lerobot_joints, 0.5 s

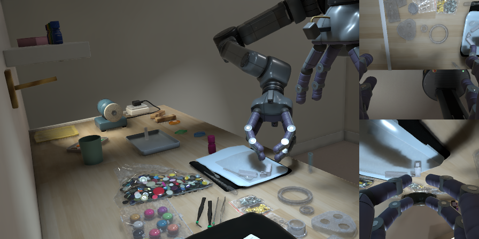R joints 64 35 -86 107 -143 43 129, 583 145 64, 52 56 -65, -73 69 0, 22, tips 22 -20 176, 22 20 176, -22 20 176, -22 -20 176. L joints 80 73 -74 99 -92 98 -65, 564 349 224, 0 0 -100, 0 -100 0, 151, tips 22 88 176, 22 -88 176, -22 -88 176, -22 88 176. Torso joints 617. Camera 1087 806 390, -36 -90 -26, -91 40 -10
{"right_j1.pos": 63.5, "right_j2.pos": 35.1, "right_j3.pos": -85.8, "right_j4.pos": 107.3, "right_j5.pos": -142.8, "right_j6.pos": 42.8, "right_j7.pos": 129.2, "right_grip.pos": 14, "right_thumb_x.pos": 22.1, "right_thumb_y.pos": -20.4, "right_thumb_z.pos": 175.7, "right_index_x.pos": 22.1, "right_index_y.pos": 20.4, "right_index_z.pos": 176.0, "right_middle_x.pos": -22.1, "right_middle_y.pos": 20.4, "right_middle_z.pos": 176.0, "right_ring_x.pos": -22.1, "right_ring_y.pos": -20.4, "right_ring_z.pos": 175.9, "left_j1.pos": 80.4, "left_j2.pos": 73.3, "left_j3.pos": -73.6, "left_j4.pos": 99.2, "left_j5.pos": -91.6, "left_j6.pos": 97.6, "left_j7.pos": -64.5, "left_grip.pos": 100, "left_thumb_x.pos": 22.1, "left_thumb_y.pos": 87.6, "left_thumb_z.pos": 175.9, "left_index_x.pos": 22.1, "left_index_y.pos": -87.6, "left_index_z.pos": 175.9, "left_middle_x.pos": -22.1, "left_middle_y.pos": -87.6, "left_middle_z.pos": 175.9, "left_ring_x.pos": -22.1, "left_ring_y.pos": 87.7, "left_ring_z.pos": 175.9, "t1.pos": 616.7}

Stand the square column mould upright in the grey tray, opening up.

{"right_j1.pos": 62.7, "right_j2.pos": 34.8, "right_j3.pos": -86.8, "right_j4.pos": 106.0, "right_j5.pos": -144.5, "right_j6.pos": 41.3, "right_j7.pos": 129.9, "right_grip.pos": 15, "right_thumb_x.pos": 22.1, "right_thumb_y.pos": -20.7, "right_thumb_z.pos": 175.4, "right_index_x.pos": 22.1, "right_index_y.pos": 20.6, "right_index_z.pos": 175.8, "right_middle_x.pos": -22.1, "right_middle_y.pos": 20.6, "right_middle_z.pos": 175.8, "right_ring_x.pos": -22.1, "right_ring_y.pos": -20.7, "right_ring_z.pos": 175.8, "left_j1.pos": 80.5, "left_j2.pos": 73.3, "left_j3.pos": -73.6, "left_j4.pos": 99.3, "left_j5.pos": -91.5, "left_j6.pos": 97.7, "left_j7.pos": -64.5, "left_grip.pos": 100, "left_thumb_x.pos": 22.1, "left_thumb_y.pos": 87.6, "left_thumb_z.pos": 175.9, "left_index_x.pos": 22.1, "left_index_y.pos": -87.6, "left_index_z.pos": 175.9, "left_middle_x.pos": -22.1, "left_middle_y.pos": -87.6, "left_middle_z.pos": 175.9, "left_ring_x.pos": -22.1, "left_ring_y.pos": 87.7, "left_ring_z.pos": 175.9, "t1.pos": 616.2}
